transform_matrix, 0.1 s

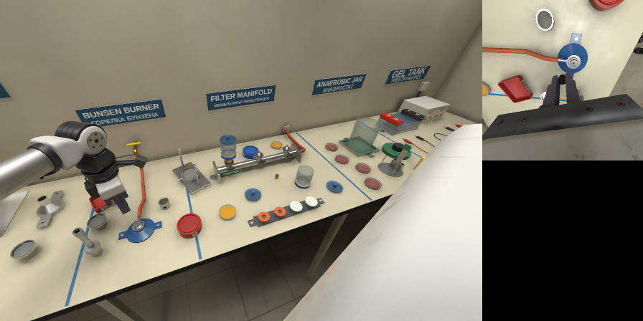R 706 -10 94, 0 0 -100, -100 -2 0, 13. Base. Camera 237 -53 535, 61 -48 -63, -62 -78 0
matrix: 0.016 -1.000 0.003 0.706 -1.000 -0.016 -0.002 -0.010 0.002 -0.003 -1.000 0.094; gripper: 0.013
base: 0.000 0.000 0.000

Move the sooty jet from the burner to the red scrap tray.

matrix: 0.018 -1.000 0.005 0.759 -1.000 -0.018 -0.001 0.006 0.001 -0.005 -1.000 0.095; gripper: 0.000
